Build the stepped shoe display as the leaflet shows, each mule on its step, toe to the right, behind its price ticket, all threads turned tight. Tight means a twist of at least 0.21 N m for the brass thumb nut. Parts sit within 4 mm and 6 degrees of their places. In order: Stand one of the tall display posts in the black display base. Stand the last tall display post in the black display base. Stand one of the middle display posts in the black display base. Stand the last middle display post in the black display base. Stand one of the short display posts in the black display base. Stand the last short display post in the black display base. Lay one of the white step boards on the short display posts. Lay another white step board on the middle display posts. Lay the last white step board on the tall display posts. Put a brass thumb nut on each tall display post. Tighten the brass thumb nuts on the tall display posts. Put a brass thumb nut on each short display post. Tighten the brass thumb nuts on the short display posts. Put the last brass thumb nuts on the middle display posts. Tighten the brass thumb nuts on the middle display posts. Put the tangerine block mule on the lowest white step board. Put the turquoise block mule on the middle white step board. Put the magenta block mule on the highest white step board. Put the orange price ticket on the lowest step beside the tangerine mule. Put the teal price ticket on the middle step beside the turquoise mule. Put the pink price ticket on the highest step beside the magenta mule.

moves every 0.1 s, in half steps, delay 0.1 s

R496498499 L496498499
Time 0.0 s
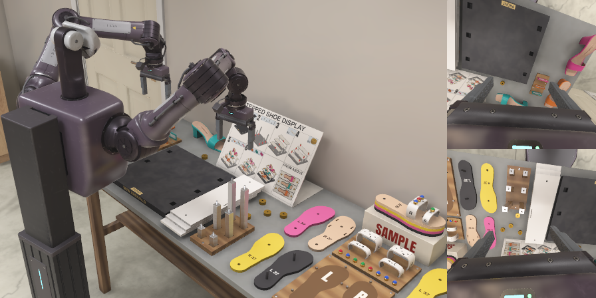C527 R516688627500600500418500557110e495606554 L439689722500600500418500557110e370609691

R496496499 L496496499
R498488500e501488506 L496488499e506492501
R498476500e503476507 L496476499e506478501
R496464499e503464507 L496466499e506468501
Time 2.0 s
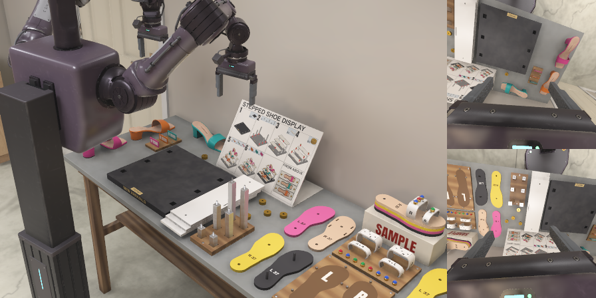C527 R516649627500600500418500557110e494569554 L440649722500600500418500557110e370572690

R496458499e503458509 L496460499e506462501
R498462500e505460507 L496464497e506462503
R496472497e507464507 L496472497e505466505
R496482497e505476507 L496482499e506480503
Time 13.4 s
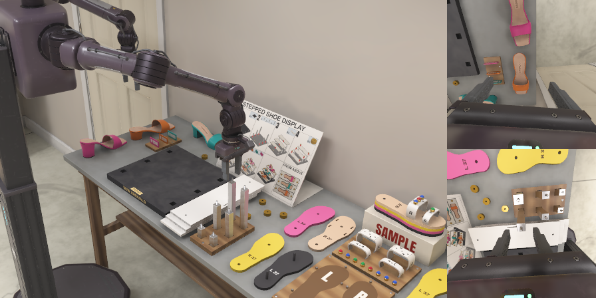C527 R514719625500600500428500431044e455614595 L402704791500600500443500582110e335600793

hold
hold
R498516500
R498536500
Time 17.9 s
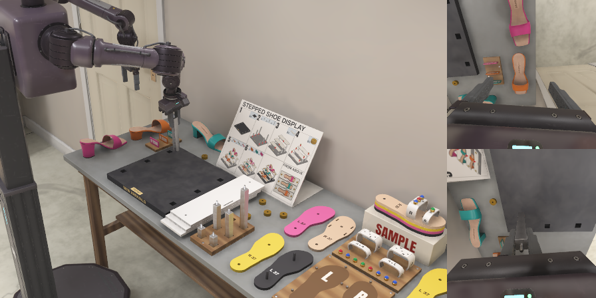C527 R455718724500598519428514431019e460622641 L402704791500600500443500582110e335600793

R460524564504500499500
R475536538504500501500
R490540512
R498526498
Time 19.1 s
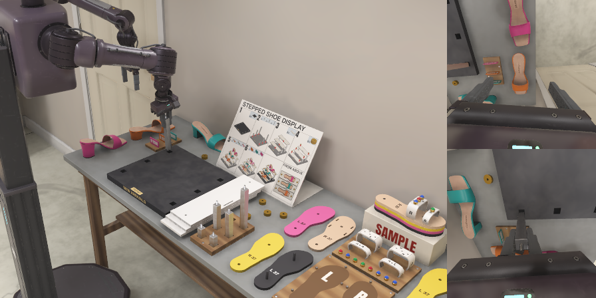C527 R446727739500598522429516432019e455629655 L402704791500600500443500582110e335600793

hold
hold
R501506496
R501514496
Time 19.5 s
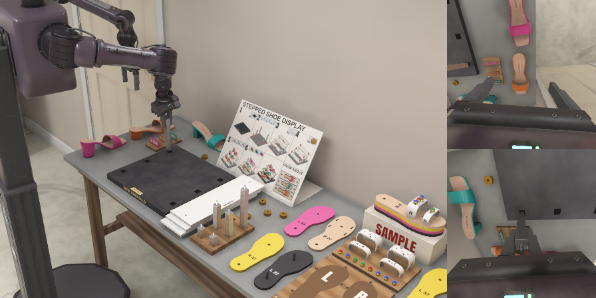C527 R447727738500598522428516432019e455629655 L402704791500600500443500582110e335600793

R501512496
R501506496
R499502492
R497502491
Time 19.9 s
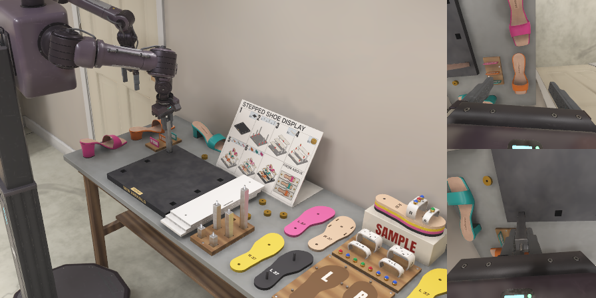C527 R447729738500598522428516432019e454630655 L402704791500600500443500582110e335600793

R499502506490500500500
R500504520478498500500
R499510530470498499500
R497512530472500499500
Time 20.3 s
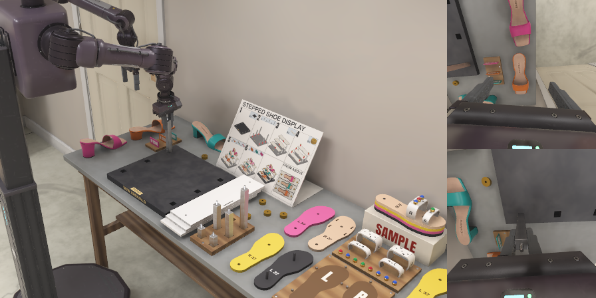C527 R447731741500599511429508430020e450630663 L402704791500600500443500582110e335600793

R497512520484502499500
R499512506494502499500
R498508498
hold
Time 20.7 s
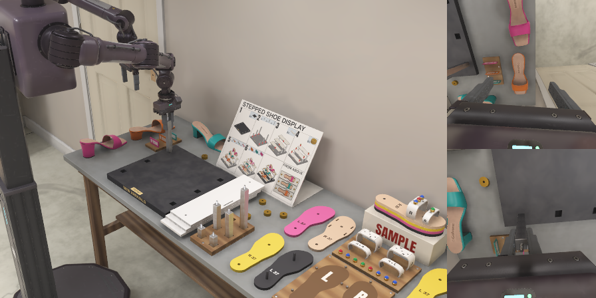C527 R447734745501600499429500430020e438632679 L402704792500600500443500582110e335600793

hold
hold
R498500498500500500521
hold
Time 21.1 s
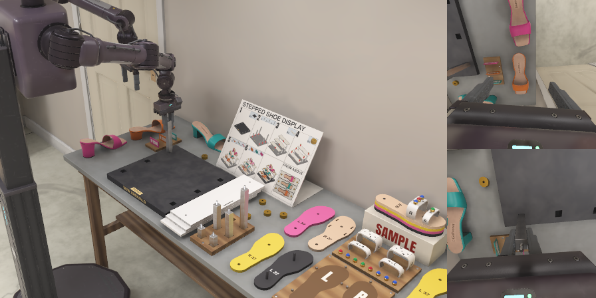C527 R447734745501600499428500430019e437632679 L402704791500600500443500582110e335600793

hold
hold
hold
hold
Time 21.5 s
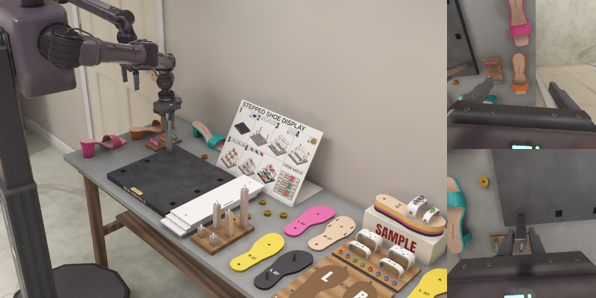C527 R447734745501600499429500430035e437632679 L402704791500600500443500582110e335600793

R499492496
R499470496
R501444492502500500504
R510432477
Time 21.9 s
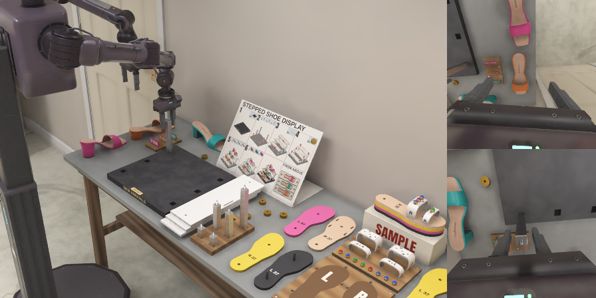C527 R447730745501600500429500430044e439631679 L402704791500600500443500582110e335600793

R520436459
R534460437e546470447
R545484419
R549496407
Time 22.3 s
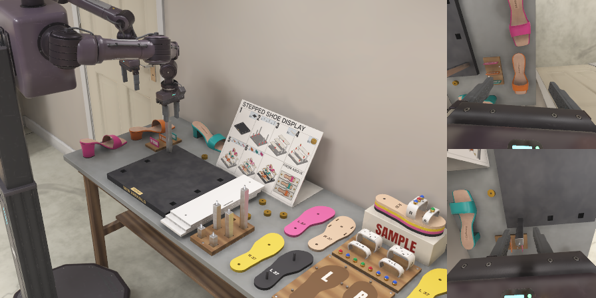C527 R453719735501600500429501430044e449623668 L402704791500600500443500582110e335600793

R552498404
R552500404
R551500406
R551498406
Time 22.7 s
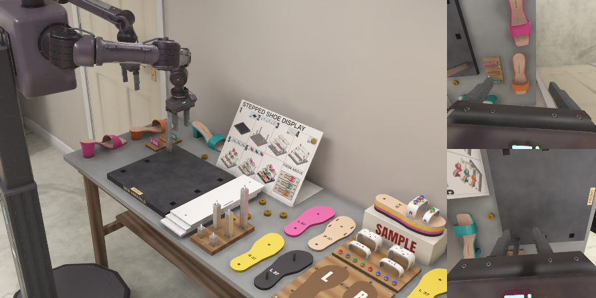C527 R465719715500600500429501430044e458621649 L402704791500600500443500582110e335600793

R551498406e513486427
R554500404e508484430
R554498404
R551498406
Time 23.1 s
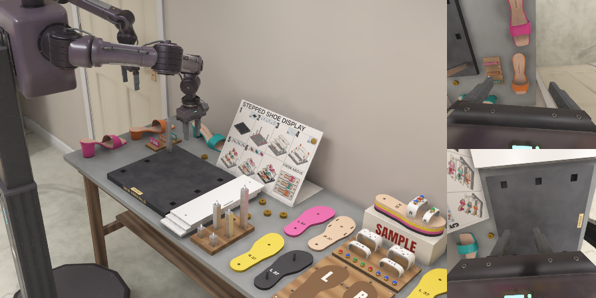C527 R477719695501600500429501430044e462618631 L402704791500600500443500582110e335600793

R552500404
R551498406
R551498406500502500500
R551498406e493492458
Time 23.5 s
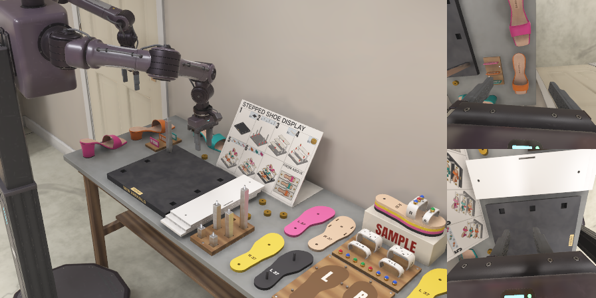C527 R489719674500600501428501430044e461617615 L402704791500600500443500582110e335600793

R551498406e492488464
R553498408
R551498407
R549498407
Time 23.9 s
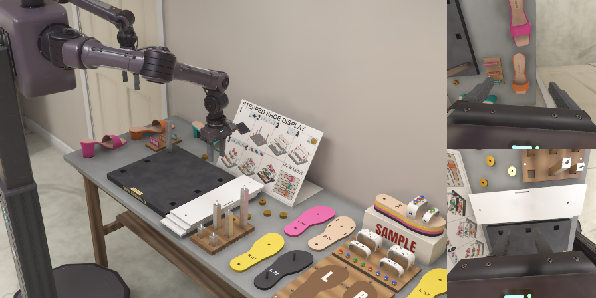C527 R501719654500600501428500431044e458614604 L402704791500600500443500582110e335600793

R551498406
R551498407
R551498407
R549498409
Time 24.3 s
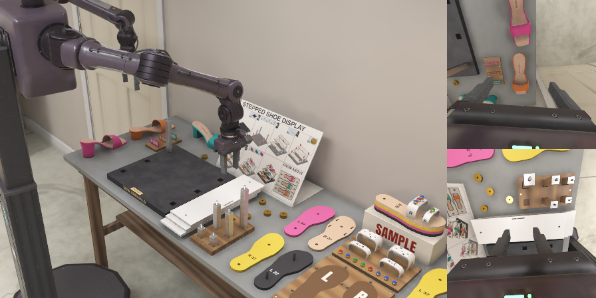C527 R514719633500600501428500431044e456615599 L402704791500600500443500582110e335600793

R546498415
R536498433
R525496452498502498500
R510496475
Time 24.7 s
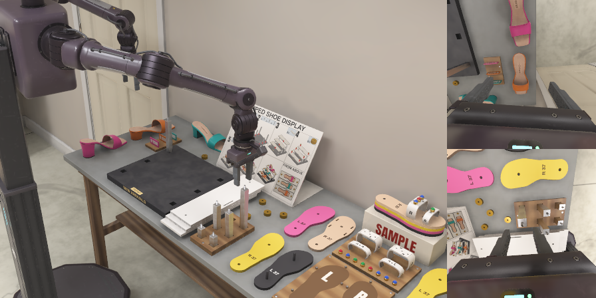C527 R524719616500600501428500431044e457616600 L402704791500600500443500582110e335600793

hold
R496496499
hold
R496500499500500500500
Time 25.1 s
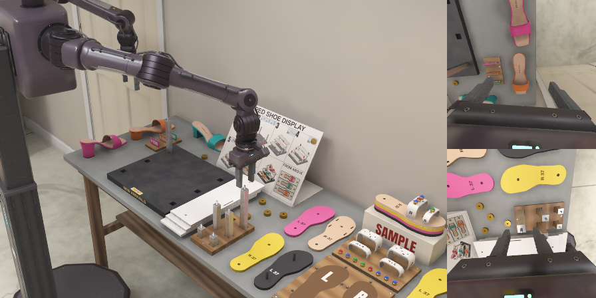C527 R525719614501600500428500431044e457617601 L402704791500600500443500582110e335600793

R496518501
R495536503
R495548503
R495552503
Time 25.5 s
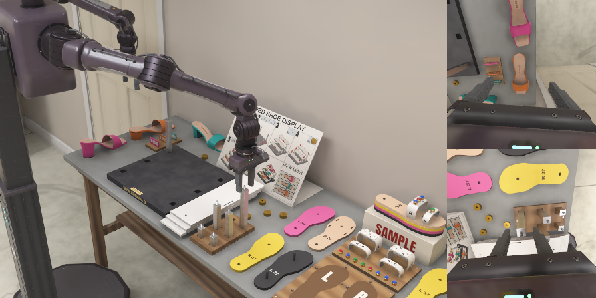C527 R525725614500600500428500431044e458619603 L402703791500600500443500582110e335600793

R496546501
R494532501500498500500
R494514501
R496502501
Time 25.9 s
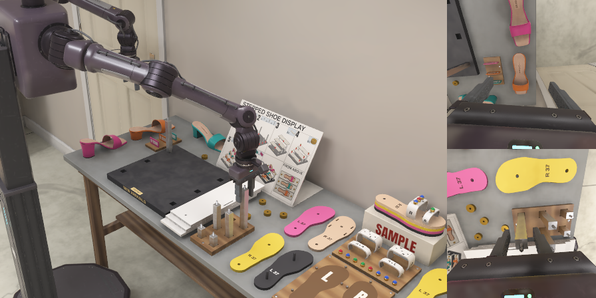C527 R525734614500600500428500430044e458626608 L402704791500600500443500582110e335600793

hold
R494496499498500500460
R496496499498500500460
R496496499500500500460
R494498501500500500460
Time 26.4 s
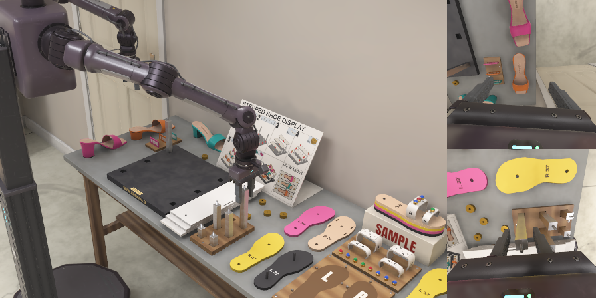C527 R525734614500600499428500430042e458627609 L402703791500600500443500582110e335600793

R494498501500500500472
hold
R496494499
R496472499e501480496
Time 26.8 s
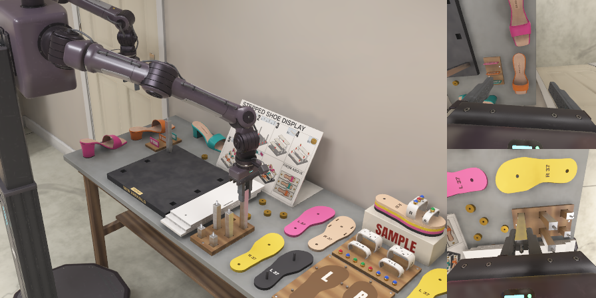C527 R525734614500600500428500430019e458627609 L402704791500600500443500582110e335600793

R495450503e499462482
R489436516502502498500e501458474
R482438535504500501500e496466479
R477458563506500501500e499480492
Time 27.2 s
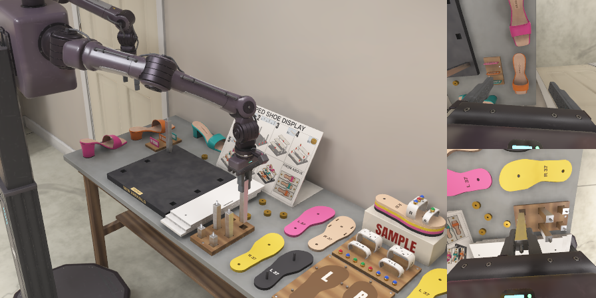C527 R524724617500600501428501431019e458620604 L402703791500600500443500582110e335600793

R471480584508500499500e502490498
R469488596508500499500
R468492600510500500500
R464494601510498500500
